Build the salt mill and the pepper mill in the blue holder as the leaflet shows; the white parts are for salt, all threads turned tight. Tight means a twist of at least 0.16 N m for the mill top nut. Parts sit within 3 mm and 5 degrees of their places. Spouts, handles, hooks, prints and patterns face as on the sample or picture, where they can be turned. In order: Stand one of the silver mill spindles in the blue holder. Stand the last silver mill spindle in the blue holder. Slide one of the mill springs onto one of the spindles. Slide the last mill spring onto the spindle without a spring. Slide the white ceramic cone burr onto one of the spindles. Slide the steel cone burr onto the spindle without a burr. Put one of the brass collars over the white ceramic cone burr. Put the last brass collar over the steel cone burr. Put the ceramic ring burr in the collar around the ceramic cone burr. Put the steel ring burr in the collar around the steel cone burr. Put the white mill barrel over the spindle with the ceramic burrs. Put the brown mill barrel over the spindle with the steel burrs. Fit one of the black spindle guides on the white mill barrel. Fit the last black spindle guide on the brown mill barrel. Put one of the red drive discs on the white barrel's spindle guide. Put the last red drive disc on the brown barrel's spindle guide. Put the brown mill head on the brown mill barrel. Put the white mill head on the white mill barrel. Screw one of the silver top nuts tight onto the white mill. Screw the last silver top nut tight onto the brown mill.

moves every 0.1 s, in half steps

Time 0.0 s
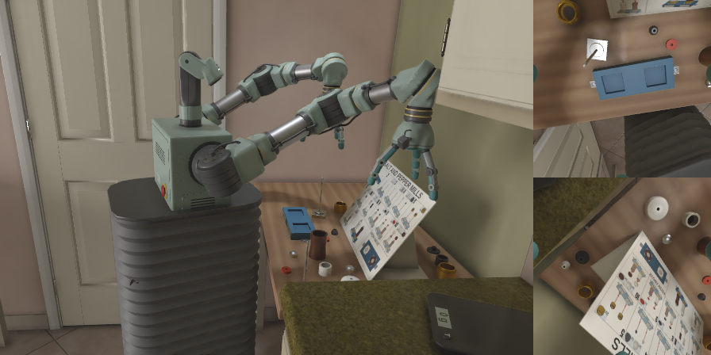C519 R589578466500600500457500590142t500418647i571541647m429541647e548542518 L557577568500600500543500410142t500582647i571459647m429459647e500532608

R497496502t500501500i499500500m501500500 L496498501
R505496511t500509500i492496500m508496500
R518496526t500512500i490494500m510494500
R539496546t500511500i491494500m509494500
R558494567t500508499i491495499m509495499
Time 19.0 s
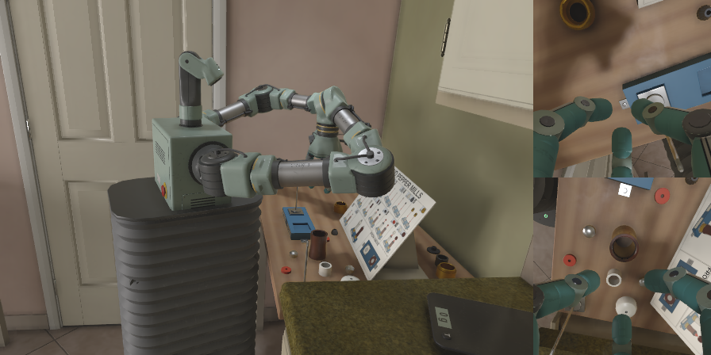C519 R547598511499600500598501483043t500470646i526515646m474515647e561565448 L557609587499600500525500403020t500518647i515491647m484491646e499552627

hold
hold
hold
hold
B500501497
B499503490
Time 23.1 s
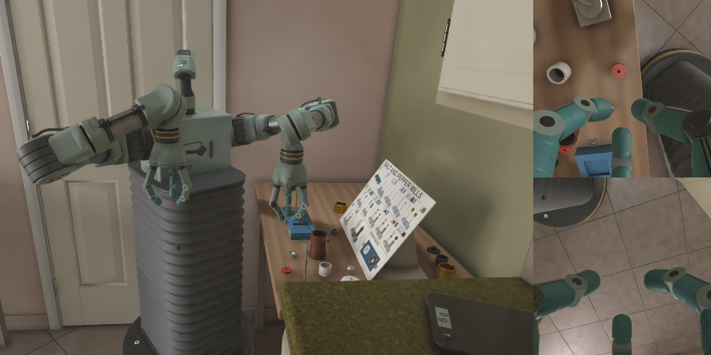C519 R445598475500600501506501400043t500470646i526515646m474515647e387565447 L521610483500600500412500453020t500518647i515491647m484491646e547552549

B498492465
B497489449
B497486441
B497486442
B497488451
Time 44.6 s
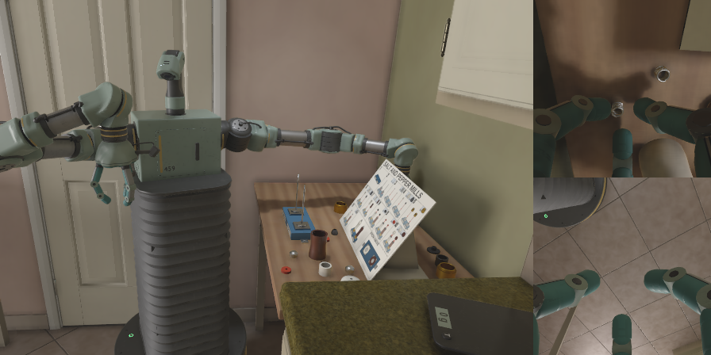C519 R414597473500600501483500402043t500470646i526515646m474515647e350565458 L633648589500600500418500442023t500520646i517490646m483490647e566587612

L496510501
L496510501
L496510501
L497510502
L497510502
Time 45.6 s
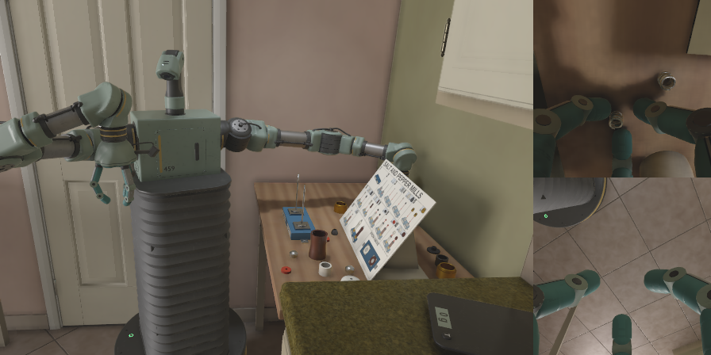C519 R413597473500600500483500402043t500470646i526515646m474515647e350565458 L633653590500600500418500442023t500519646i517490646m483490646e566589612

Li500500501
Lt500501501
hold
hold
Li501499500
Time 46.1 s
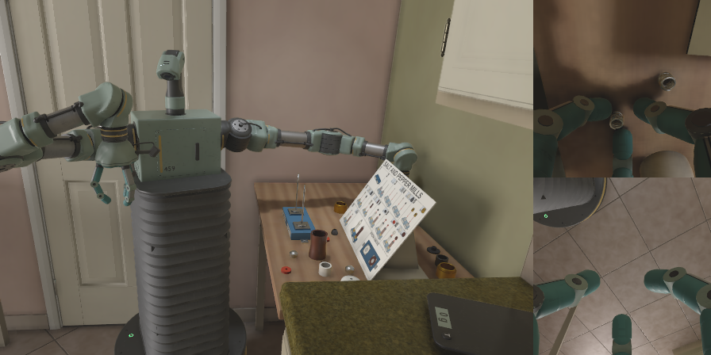C519 R414597473500600501483500402043t500470646i526515646m474515647e351565458 L633652589500600500418500442023t500520647i516490647m482490646e566589612

Lt500495500i496503500m504502500
hold
Lt500494500m504502500
Lt500495500i495503500m504502500
Lt500495500i495502500m504502500
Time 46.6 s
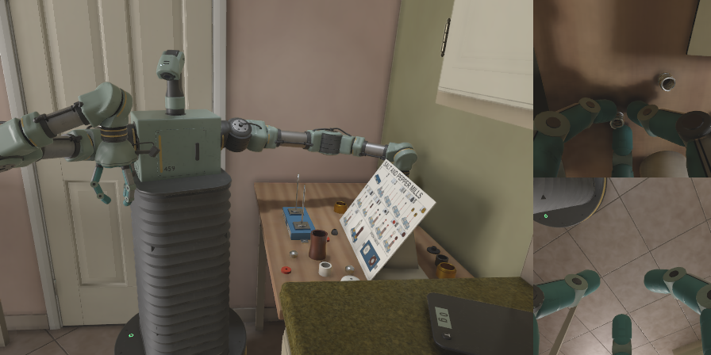C519 R414597473500600501483500402043t500470646i526515646m474515647e350565458 L633652589500600500418500442012t500513647i512494647m486493647e566589612

Lt500494500i499500500m501500500
Lt500495499
Lt500494500m500499499
Lt500498499i495502498m505502498
Lt500496498i490505496m510505496
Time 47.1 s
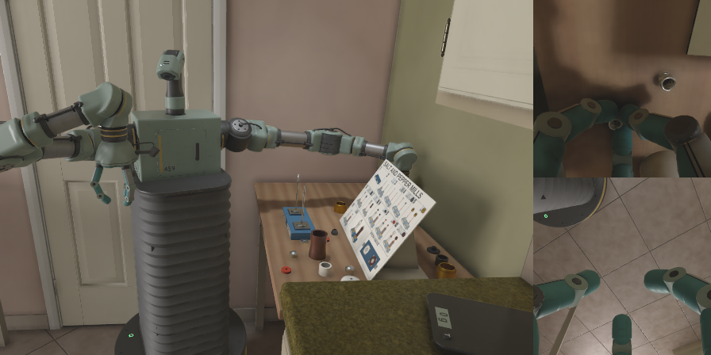C519 R414598473500600501483500402043t500470646i526515646m474515647e350565458 L633652589500600500418500442007t500506647i511494647m487493647e566589612

Lt500494495i487507493m513507493
Lm512506494
L497490502
L497478502
L494454502500496500500
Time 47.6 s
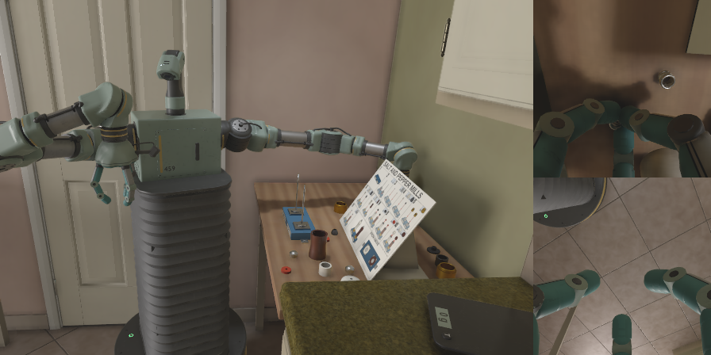C519 R414597473500600501483500402043t500470646i526515646m474515647e350565458 L633651590500600500418500442004t500505645i510496646m488495646e566589612

L489424505500490500500
L478402510500480500500
L464388518500468500500
L450390522500458500500
L436394527500454500500
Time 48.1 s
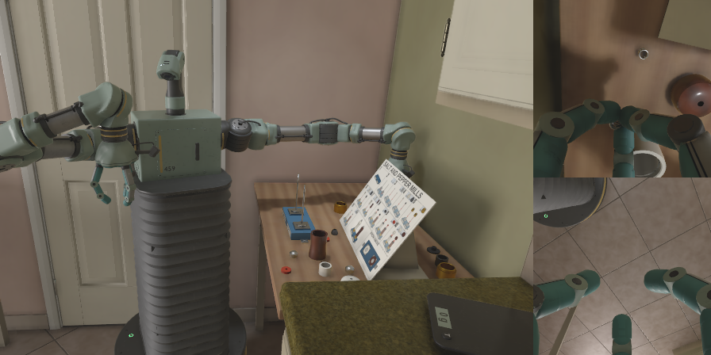C519 R414597473500600501483500402043t500470646i526515646m474515647e350565458 L628632592500600500430500428004t500505645i510496646m488495646e564581620

L424404527500452500500
L413412528500452500500
L404422527498452501500
L398428524498452501500
L393436517498452501500
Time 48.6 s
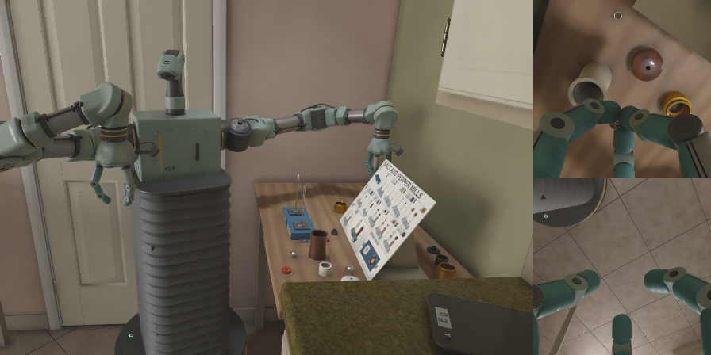C519 R414597473500600501483500402043t500470646i526515646m474515647e350565458 L610615597501600500458500409004t500505645i510496646m488495646e555571637

L390442512500452500500t500496498m513504494e455476562
L387448505500452500500e458488555
L385452498498452501500e462496548
L382458491499452503500e468500539
L382464483499452503500e478506527
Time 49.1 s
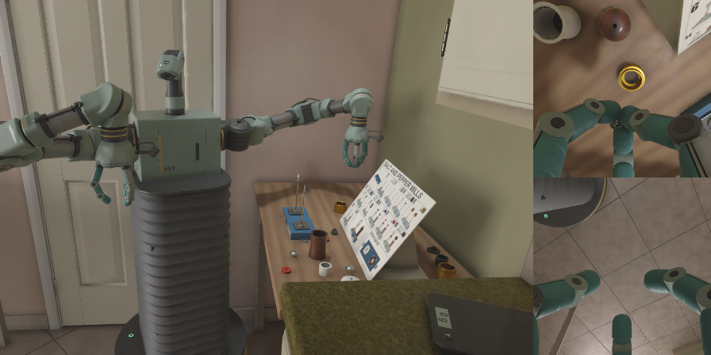C519 R414598473500600501483500402043t500470646i526515646m474515647e351565458 L587605597501600500490500400004t500506645i510496646m488494646e546567649

L384468472501452502500e485502517
L386474461500452500500e495500506
L390478452500452500500e505498494
L391482443498452501500e521510478
L397486435499452503500e541524457
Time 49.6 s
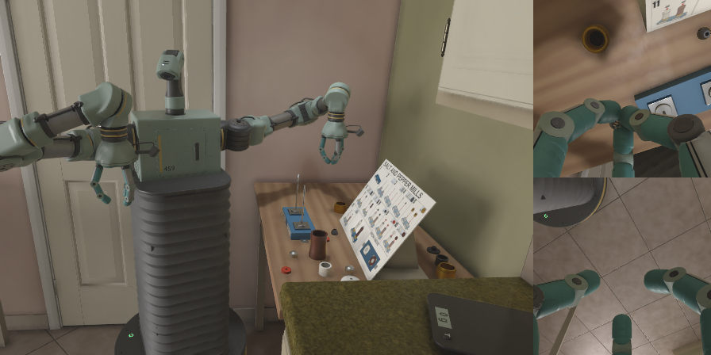C519 R414597473500600501483500402043t500470646i526515646m474515647e351565458 L565601588501600500524500403004t500506645i510496646m488494646e545568651

L402490427499452503500
L409494419499452503500
L416498412500452500500
L422500403500454500500i487504494m512505494
L425504394500456500500
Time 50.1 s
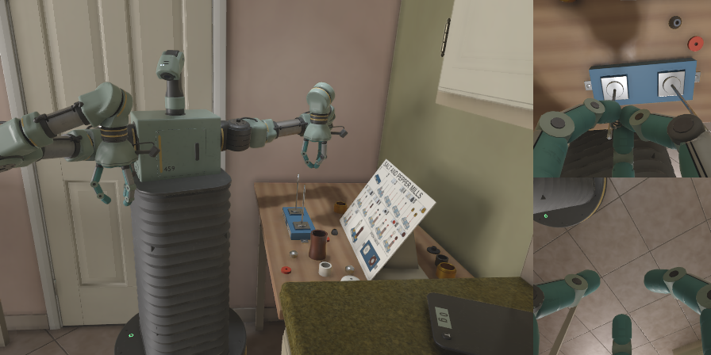C519 R414597473500600500483500402043t500470646i526515646m474515647e351565458 L548601570501600501554500416004t500506645i510496646m488495646e558574633

L429508386498464501500e564528335
Re500500500 L437514383e549516338
L450516394498488501500e532504362
L464518416e518502396
L476514444e510502433
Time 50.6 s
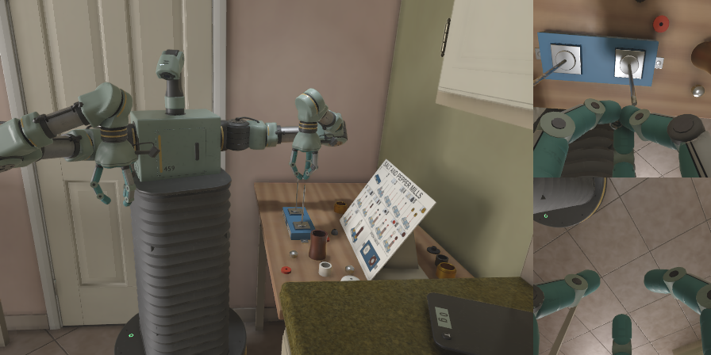C519 R414598472500600501483501402043t500470646i526515646m474515647e351565458 L537604549500600500565500424004t500506645i510496646m488495646e568577604

Le504500463
L495502489
hold
hold
hold
hold
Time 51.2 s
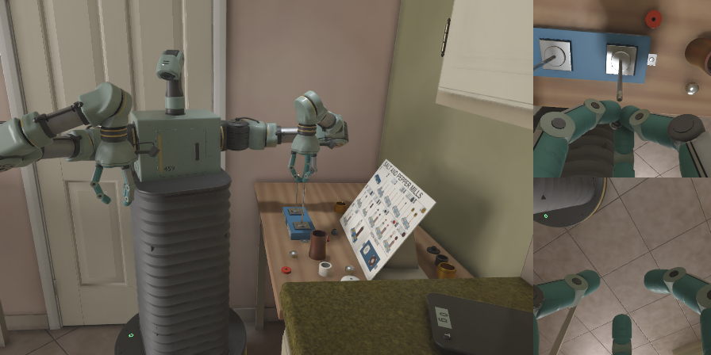C519 R414598473500600501483500402043t500470646i526515646m474515647e350565458 L537605546500600500565500424004t500506645i510496646m488495646e568578600

hold
hold
L499498503
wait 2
L501498502
L504500502
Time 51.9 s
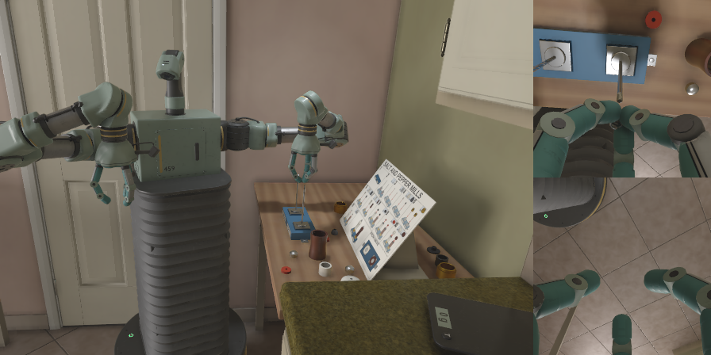C519 R414598473500600501483501402043t500470646i526515646m474515647e351565458 L537605546500600500565500424004t500506645i510496646m488495646e568578600

L507502503
Re500500500 L509504503t500497498i487504492m513505493e498494511
L509504503
L509506503
L507506503
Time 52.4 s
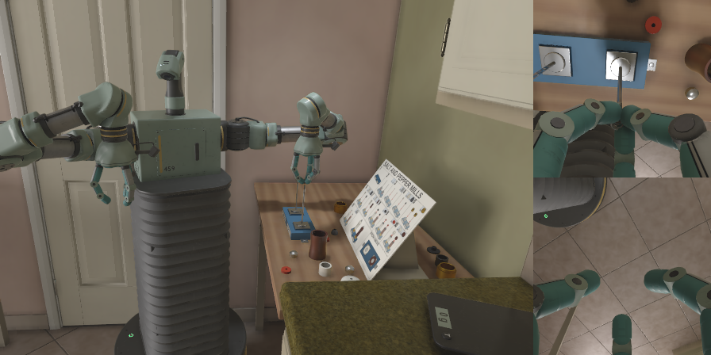C519 R414597473500600501483500402043t500470646i526515646m474515647e350565458 L539607546500600500565500424004t500507645i510497646m488495646e568577603

L504508502t500496498i488504494
L498508501
L498508501
L497506502
L498506501
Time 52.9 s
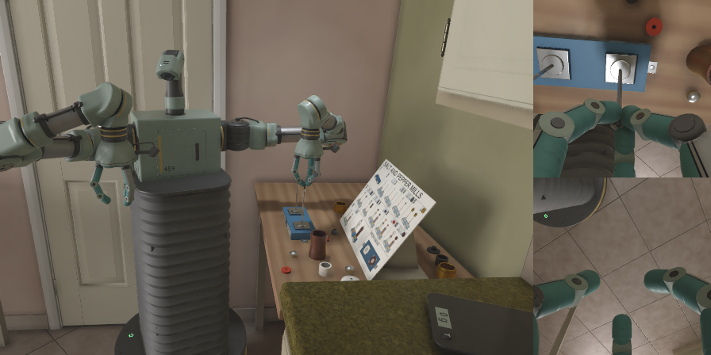C519 R414598473500600501483501402043t500470646i526515646m474515647e350565458 L540609546500600500565500424004t500507645i510497646m488496646e568578604

L498506501
L498506501
hold
hold
hold
L496518501m514504493
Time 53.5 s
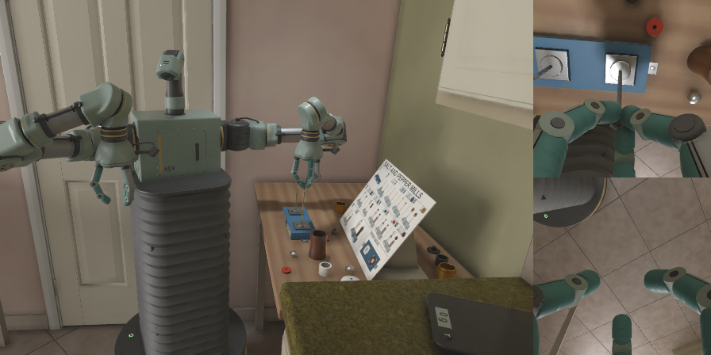C519 R414598473500600501483500402043t500470646i526515646m474515647e350565458 L540610546500600500565500424004t500507645i510497646m488496646e568578604

L496538501503500501500
L497554499510500508500
L499560498517500515500
L501558497525500522500
L502558496531500527500
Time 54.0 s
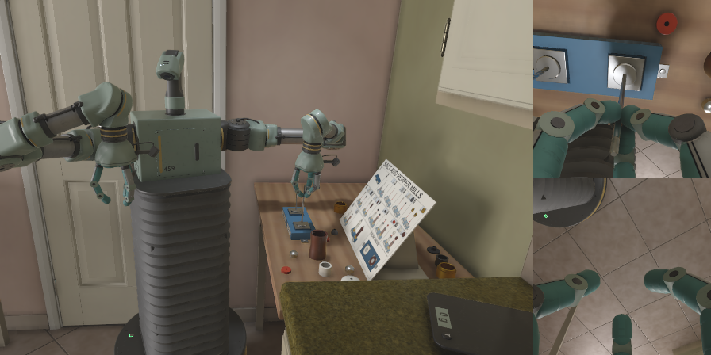C519 R414598473500600500483500402043t500470646i526515646m474515647e350565458 L539620546494599508565510424004t500507645i510497646m488495646e568582604

L502556496535500530500
L502556496536500528500
L501556497532500526500
L502560499527500522500
L498562501517500515500
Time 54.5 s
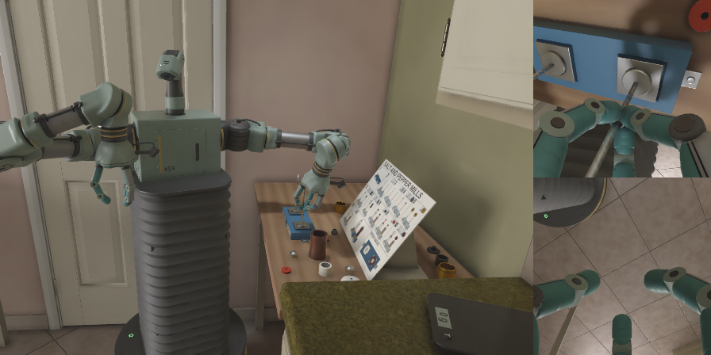C519 R414598472500600501483501402043t500470646i526515646m474515647e350565458 L540632546474592531559540430004t500507645i510497646m488495646e569587596

L498564501
L497556502
L497544502
L497526502500500500500
hold
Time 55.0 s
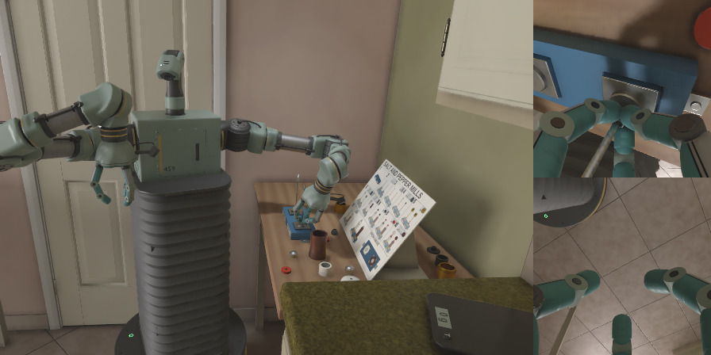C519 R414598473500600501483500402043t500470646i526515646m474515647e350565458 L540643546471589534558545432004t500507645i510497646m488495646e568592595

hold
hold
Lt500497499i490503495m510503495
L498496504t500499500i497501499m504501499
Lt500501500i501500500m499500500
L498494504t500502500i502499500m498499500
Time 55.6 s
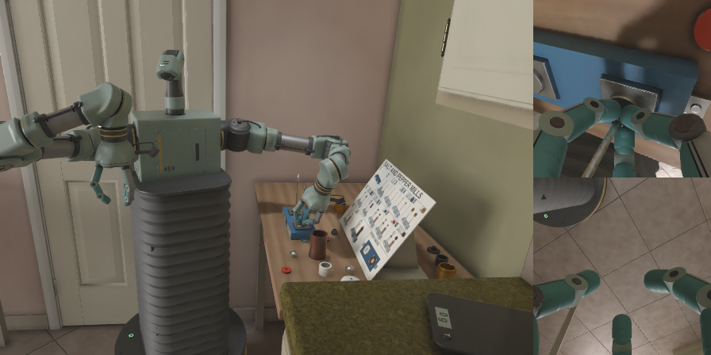C519 R414598473500600501483501402043t500470646i526515646m474515647e350565458 L540643546471589534558545432007t500507645i512496647m486495647e568592595

L497494502t500504500i503498500m497498500
L498488501t500505500i503497500m497498500
L498468501t500511501i505495500m495495500
L498442501m498497500
L498408501
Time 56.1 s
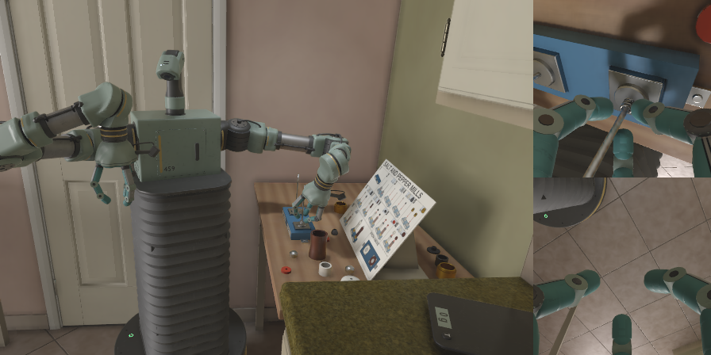C519 R414598473500600501483500402043t500470646i526515646m474515647e350565458 L540637546471589534558545432022t500518646i517492646m482491646e568591595

L498382501i501498500
Re502502499 L498366501e504428485
L496362501m500499500e500414486
L496374501e498410487
L498392504e495418493
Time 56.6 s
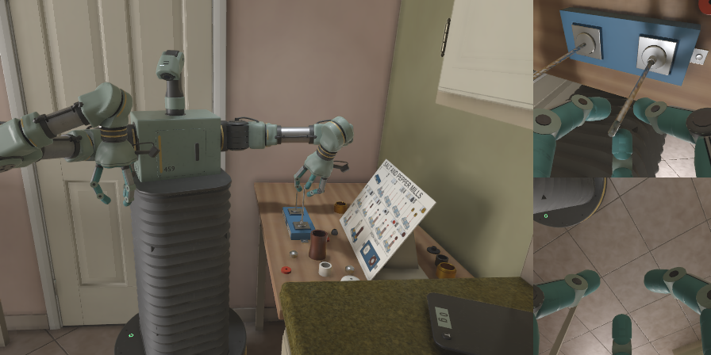C519 R414598473500600501483501402043t500470646i526515646m474515647e351565458 L540612546471590534558545432024t500520646i517490646m482490646e569577593

L507422514499496498500e494438509
L520454530498490497500e494462538
L541486557495478496500e491484579
L560510580494470495500e487508608
L571526597492464491500
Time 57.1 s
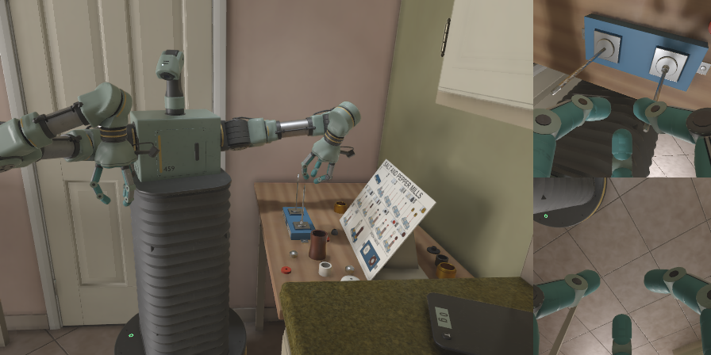C519 R413598472500600501483501402043t500470646i526515646m474515647e351565458 L545605553470591529565542437024t500520646i517490646m482490646e567569604

L575532599493462490500
L560526578494468492500
L539516551495478493500
L519506524
hold
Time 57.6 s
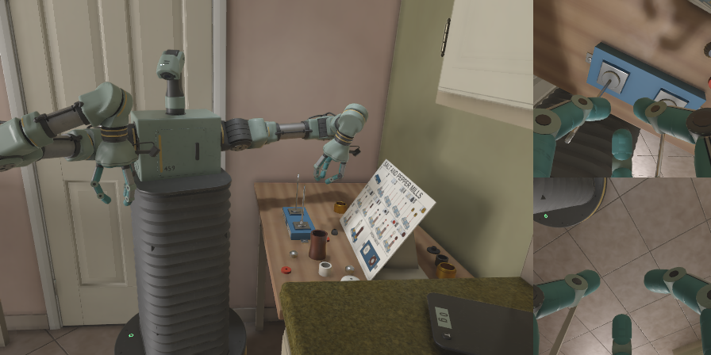C519 R414597473500600500483500402043t500470646i526515646m474515647e350565458 L557611567470593519579536450024t500520646i517490646m482490646e563577622

hold
hold
hold
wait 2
L497496502
hold
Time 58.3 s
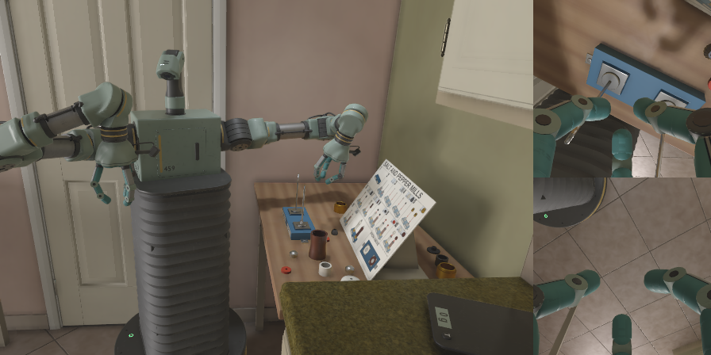C519 R414597473500600501483500402043t500470646i526515646m474515647e351565458 L557611567470593519579536450024t500520646i517490646m482490646e563577622

L497496502498500497500
L502496503491500487500
L506494505484500477500
L509492506482500471500
L511490509484500472500
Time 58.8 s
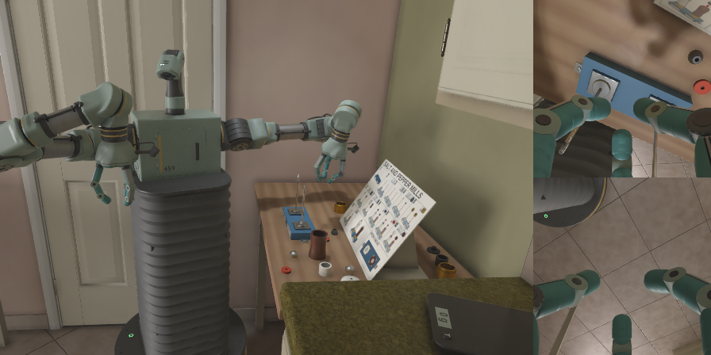C519 R414597473500600501483500402043t500470646i526515646m474515647e351565458 L558611567481598512582522448024t500520646i517490646m482490646e562579625

L520494518489498481500
L527498530493496490500
L544510550497494495500
Re500500500 L563522571497490495500e468506563
L581532587497484495500e462504572
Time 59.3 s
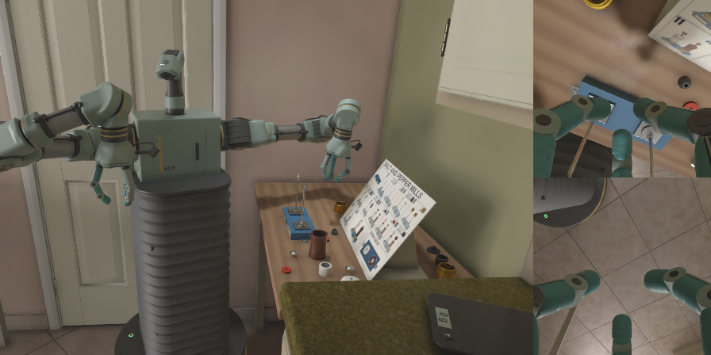C519 R414598473500600501483501402043t500470646i526515646m474515647e351565458 L567613575488599507586514450024t500520646i517490646m482490646e559582632

L595538593498478494500e461496570
L601540588497472492500e467490554
Re500500500 L606540578499466491500e475484539
L607538565499460491500e485486517
L603534551499456491500
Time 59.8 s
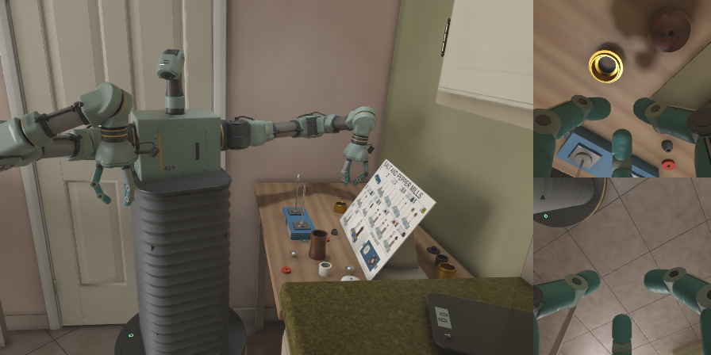C519 R414598473500600500483500402043t500470646i526515646m474515647e350565458 L588622591491600503595510470024t500520646i517490646m482490646e552580643

L596530534499454491500
L586528519499454491500
L579526506500454493500
L573526496500454493500
L569526487500452493500
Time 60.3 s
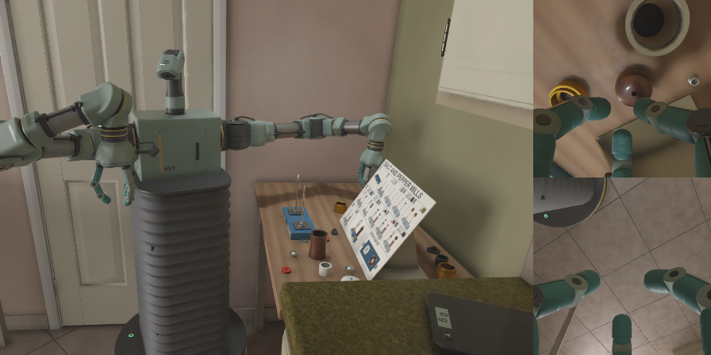C519 R414597473500600500483500402043t500470646i526515646m474515647e350565458 L606628594495600500600505502024t500520646i517490646m482490646e555581639

L564528480500452493500
L561532473501452494500
L560536464501452494500
L557544456501454494500
L556552447501454494500
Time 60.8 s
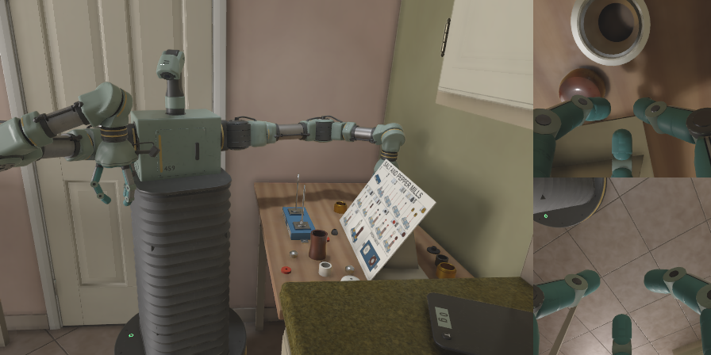C519 R414597473500600500483500402043t500470646i526515646m474515647e350565458 L619636587498600500594502535024t500520646i517490646m482490646e561580628

L548558450501460494500
L535558459502470496500
L519546475501482497500
hold
L501508497
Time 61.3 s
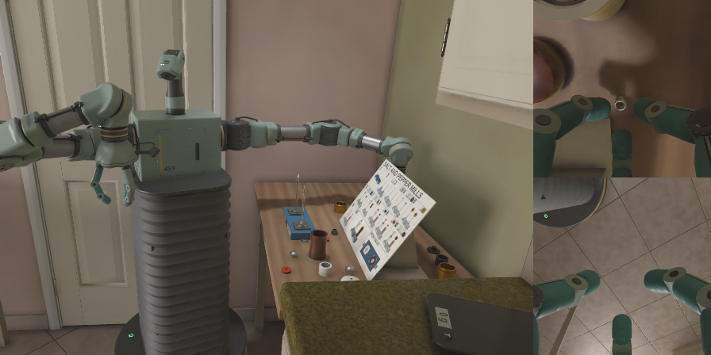C519 R414598473500600501483500402043t500470646i526515646m474515647e350565458 L626646581500600500586500551024t500520646i517490646m482490646e565581617

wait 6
L496496501
hold
hold
hold
hold
L499498503
L501502504
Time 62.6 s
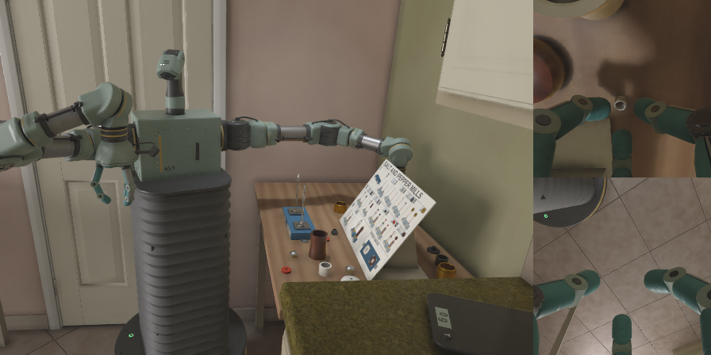C519 R414597473500600501483500402043t500470646i526515646m474515647e350565458 L626646581500600500586500551024t500520646i517490646m482490646e565581617

L502508506
L501510504
L499512503
L498510501
L498510501
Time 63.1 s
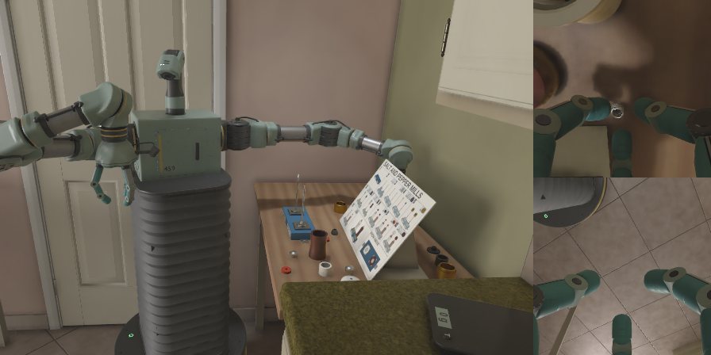C519 R414597473500600501483500402043t500470646i526515646m474515647e350565458 L626649581500600500586500551024t500520646i517490646m482490646e565581616

L498510501
L497512502
L497512502
L497512502
L498510501
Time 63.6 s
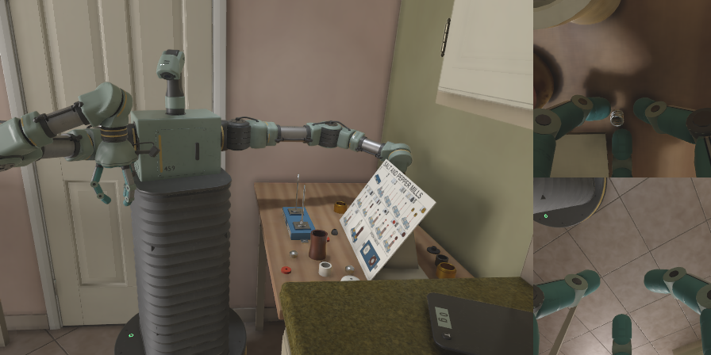C519 R414597473500600501483500402043t500470646i526515646m474515647e350565458 L626652581500600500586500551024t500520646i517490646m482490646e565582616

hold
hold
L498496501
hold
Li500500501
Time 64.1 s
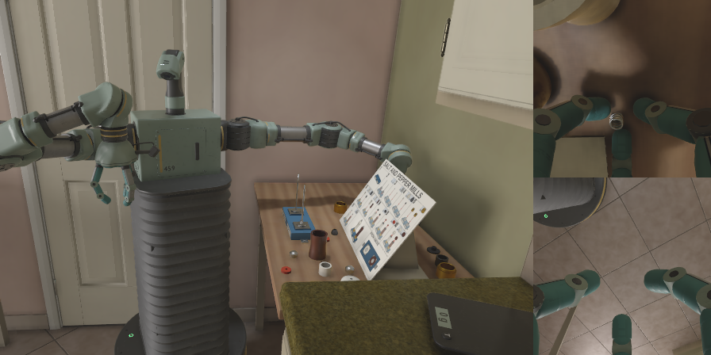C519 R414598473500600501483500402043t500470646i526515646m474515647e350565458 L626653581500600500586500551024t500520646i517490646m483490646e565582616

hold
L496496501m500501501
hold
Lt500496500i495503500m504502500
Lm505503500
Lt500496501i495503500m505503500
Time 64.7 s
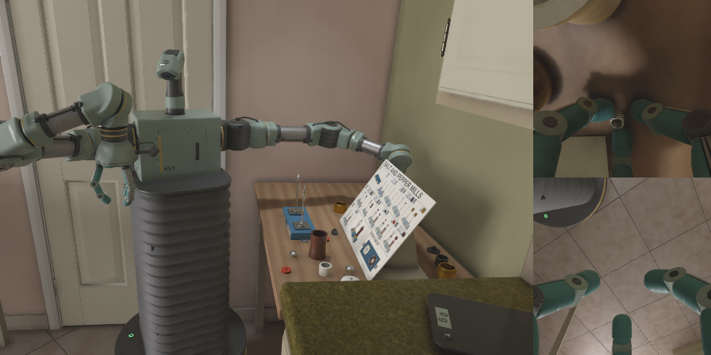C519 R414597473500600501483500402043t500470646i526515646m474515647e350565458 L626652581500600500586500551016t500516646i513493647m486492647e565582616

Lt500496501i495503500m505503500
Lt500495500i495503500m505503500
Lt500494499i499500499m501500499
Lt500494499
Lt500495500
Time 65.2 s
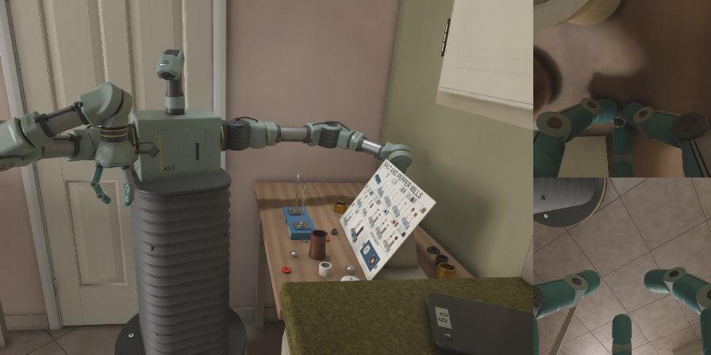C519 R414598473500600501483500402043t500470646i526515646m474515647e350565458 L626652581500600500586500551009t500509646i512494647m487493647e565582616

Lt500500499i496501499m504502499
Lt500498498i492505497m508505497
Lt500495496i488507494m512507494
Lt500492496i487507493m513507493
L498492501
